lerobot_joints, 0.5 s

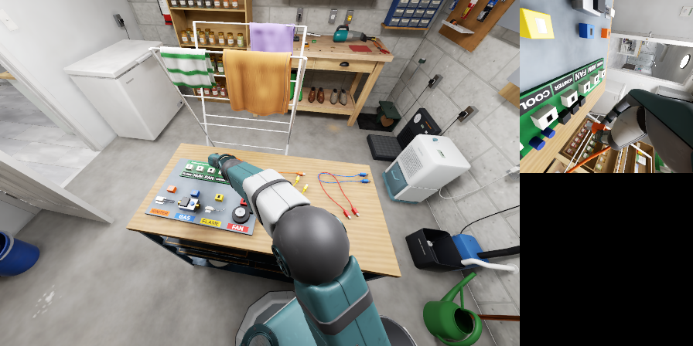R joints -87 44 83 -8 -70, 127 760 126, 60 58 -56, -72 70 -5, 1, tips 15 35 124, 16 59 126, 7 44 66. Torso joints 579. Base. Head 58 52. Camera -21 237 684, 33 52 -79, 85 -53 0
{"j1.pos": -87.0, "j2.pos": 43.8, "j3.pos": 82.6, "j4.pos": -8.0, "j5.pos": -70.4, "grip.pos": 1, "thumb_x.pos": 14.9, "thumb_y.pos": 35.4, "thumb_z.pos": 124.1, "index_x.pos": 15.7, "index_y.pos": 59.2, "index_z.pos": 125.5, "middle_x.pos": 6.7, "middle_y.pos": 43.6, "middle_z.pos": 66.4, "t1.pos": 578.9, "forward.pos": 0.0, "left.pos": 0.0, "turn_left.pos": 0.0, "pan.pos": 58.0, "tilt.pos": 52.0}

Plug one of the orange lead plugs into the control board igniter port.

{"j1.pos": -88.4, "j2.pos": 51.3, "j3.pos": 78.9, "j4.pos": -11.7, "j5.pos": -70.5, "grip.pos": 0, "thumb_x.pos": 15.8, "thumb_y.pos": 40.2, "thumb_z.pos": 123.3, "index_x.pos": 16.6, "index_y.pos": 54.1, "index_z.pos": 123.9, "middle_x.pos": 6.3, "middle_y.pos": 44.6, "middle_z.pos": 65.0, "t1.pos": 579.0, "forward.pos": 0.0, "left.pos": 0.0, "turn_left.pos": 0.0, "pan.pos": 57.9, "tilt.pos": 52.0}
